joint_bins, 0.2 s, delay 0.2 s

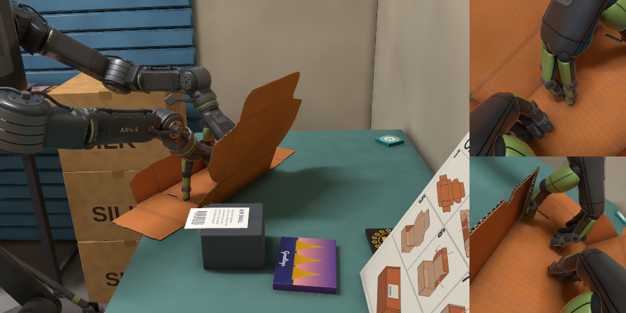R joints 69 21 -91 70 78 -36 -6, 565 -4 795, 3 3 -100, 57 82 4, 96, tips 15 -12 122, 21 104 125, 4 106 125, -12 107 122, -28 105 102. L joints 51 23 -50 72 53 -65 -7, 587 117 808, -8 6 -100, -77 63 10, 46, tips 16 -17 125, 21 -78 125, 4 -78 125, -12 -79 122, -28 -81 109. Torso joints 417. Base. Camera 759 -1042 1297, -10 92 -38, 99 9 -5

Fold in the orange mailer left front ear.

128 128 128 128 128 128 128 233 128 128 128 128 128 128 128 128 128 128 128 128 128 128 128 129 128 129 126 130 129 126 132 128 129 128 128 128 128 128 128 128 128 128 128 128 128 128 128 128 128 128
